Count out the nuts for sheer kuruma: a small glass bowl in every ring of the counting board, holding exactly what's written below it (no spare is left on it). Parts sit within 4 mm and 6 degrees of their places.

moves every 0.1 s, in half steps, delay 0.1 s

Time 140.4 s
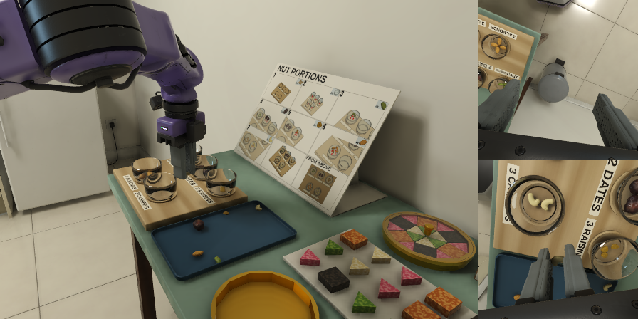C525 R467585416501600500561500579018e462507335 L410532474500600500432500573094e328469461

R439506516501536502500
R469524508
R488544503
R496560500
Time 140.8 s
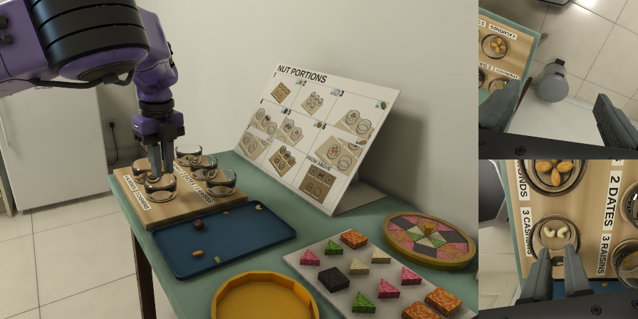C525 R457587419501600500576499565018e462507338 L410533474500600500432500573094e328469461

R499562498
R500548500
R500528500
hold
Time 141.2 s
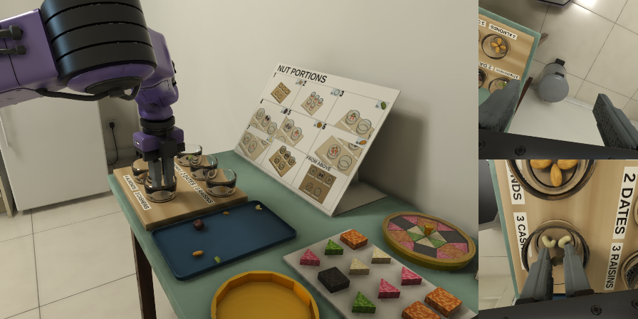C525 R457596419500600500576500565018e463511340 L410533474500600500432500573094e328469461

hold
hold
hold
R500500500500502500506
hold
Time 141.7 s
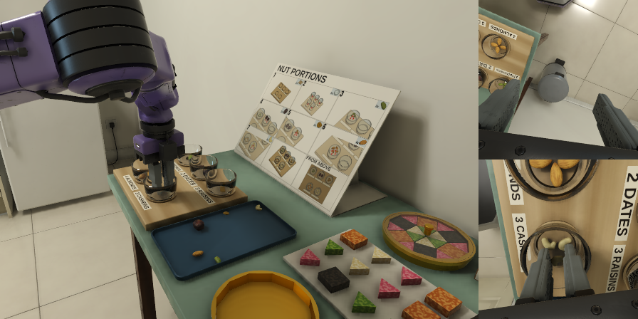C525 R457597419500600500576500565018e463511340 L410533474500600500432500573094e328469461

hold
hold
hold
hold
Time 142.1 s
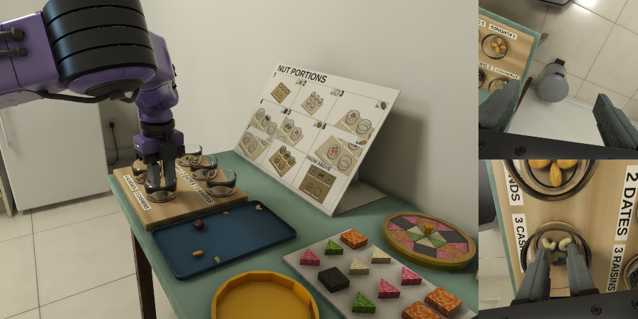C525 R457597419500600500577500564024e463511340 L410533474500600500432500573094e328469461

R500476500
R498450501
R501412509500498500500
R502386522500494500500
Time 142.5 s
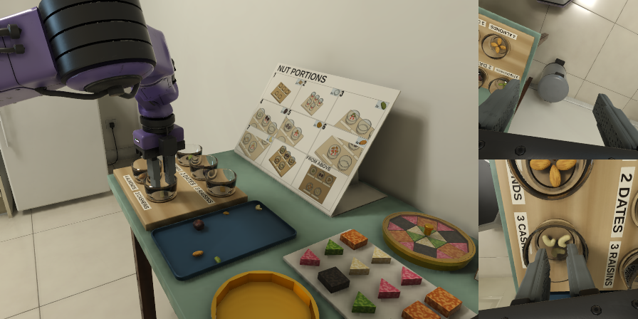C525 R457593419500600500577500564024e463510340 L410533474500600500432500573094e328469461

R510368560500484500500
R516362602498474501500
R522360636498466501500
R522368652498462501540
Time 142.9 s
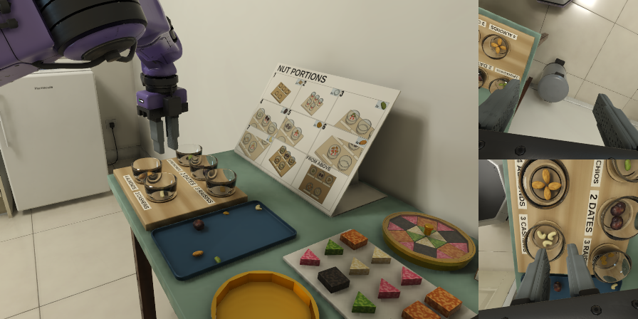C525 R459573428500600500571500571024e460503344 L410532474500600500432500573094e328469461

R520394644500464500540
R517428622502468499540
R510460582502478499540
hold
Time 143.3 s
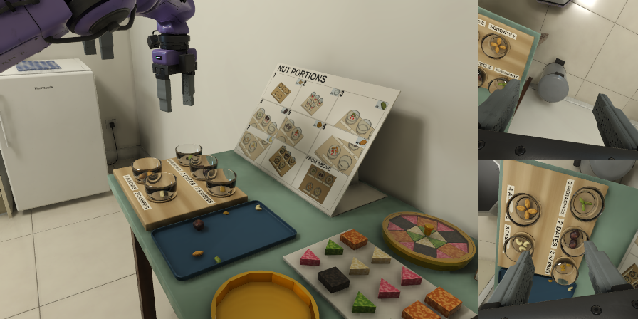C525 R463557450500600499556501583079e452498365 L410533474500600500432500573094e328469461

hold
R503500505
hold
hold
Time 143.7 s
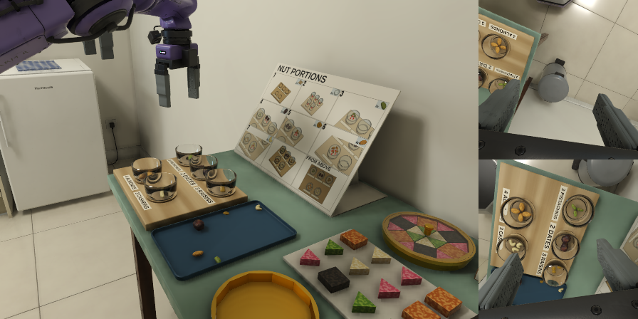C525 R463555454500600500553500585094e449498371 L410532474500600500432500573094e328469461

R500500500
hold
hold
hold
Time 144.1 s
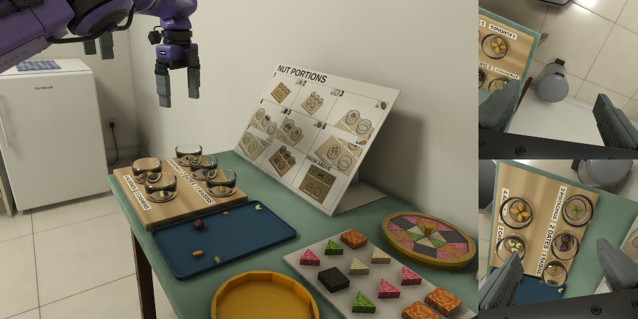C525 R463556454500600500553500585094e449498371 L410533474500600500432500573094e328469461

hold
hold
hold
hold
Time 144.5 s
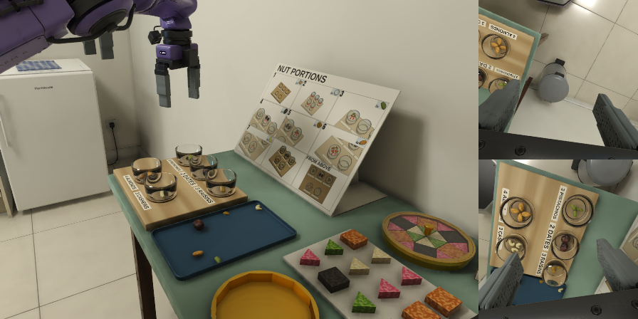C525 R463555454500600500553500585094e449498371 L410533474500600500432500573094e328469461

done
